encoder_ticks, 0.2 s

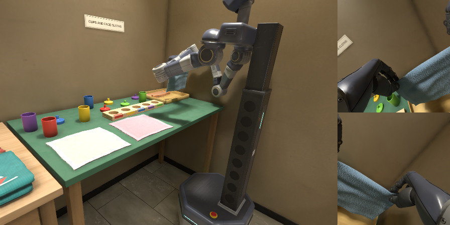R joints 20 32 -10 123 14 -92 2, 520 -235 267, 41 4 -91, 91 0 42, 8, tips 12 37 125, 22 51 126, 4 69 125, -13 53 121, -28 55 109. L joints 7 68 -69 106 9 -100 70, 520 -33 267, 42 -4 -91, -91 0 -42, 4, tips 15 -35 125, 21 -54 126, 4 -55 126, -13 -47 122, -28 -50 109. Torso joints 576. Base. Camera -379 1089 417, 59 -74 -33, -77 -64 7
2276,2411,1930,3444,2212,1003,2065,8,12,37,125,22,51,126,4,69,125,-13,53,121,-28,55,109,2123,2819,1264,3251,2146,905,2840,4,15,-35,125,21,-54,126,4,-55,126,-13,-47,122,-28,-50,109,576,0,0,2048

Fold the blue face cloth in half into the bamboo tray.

2274,2411,1930,3440,2210,1008,2066,0,15,43,124,21,47,124,4,68,125,-13,53,121,-28,55,109,2125,2819,1265,3246,2146,912,2838,1,15,-38,124,21,-52,125,4,-54,125,-13,-47,122,-28,-50,109,576,0,0,2048
